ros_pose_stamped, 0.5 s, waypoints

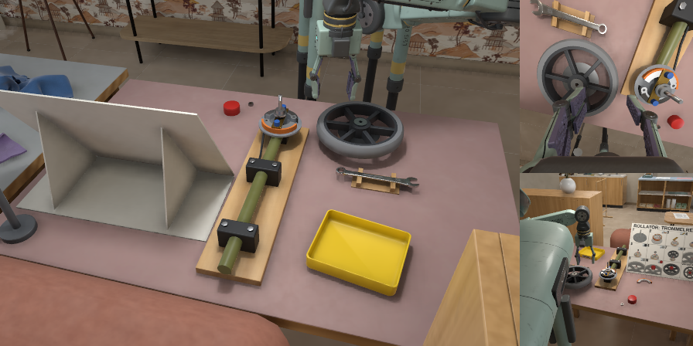R 565 -182 947, 0 0 -100, -6 -100 0, 65. Base. Camera 1403 -389 1459, -75 4 -66, 7 100 -3
pose: {position: {x: 0.5646, y: -0.1823, z: 0.9471}, orientation: {x: -1.000, y: 0.031, z: 0.001, w: 0.001}}
gripper: {position: 0.0646}
base: {forward: 0.0000, left: 0.0000, turn_left: 0.000}

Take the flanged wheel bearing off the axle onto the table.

pose: {position: {x: 0.5590, y: -0.2977, z: 0.9667}, orientation: {x: -0.986, y: 0.164, z: 0.000, w: -0.001}}
gripper: {position: 0.0439}
base: {forward: -0.0001, left: 0.0000, turn_left: 0.000}
